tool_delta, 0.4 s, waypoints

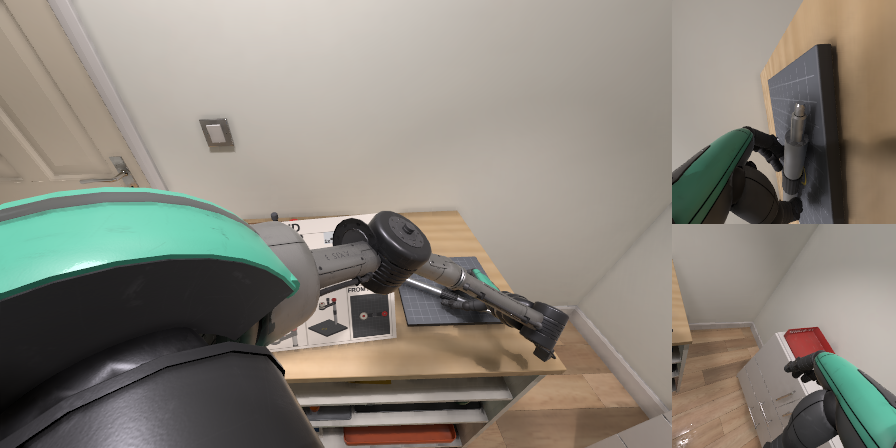R 470 204 -96, 0 100 0, 78 0 62, 96, tips 15 -12 123, 21 106 124, 4 106 125, -13 107 122, -28 104 102. L 270 556 405, -70 59 39, -49 0 -87, 40, tips 15 -19 124, 24 -74 126, 6 -74 125, -10 -40 66, -22 -39 60. Base. Head 52 36. Camera 592, -3 61 79, 100 4 0

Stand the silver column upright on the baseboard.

R500500500 L500500500500500500484t500492500i500511500m500509500r500500500l500500500 B500500500
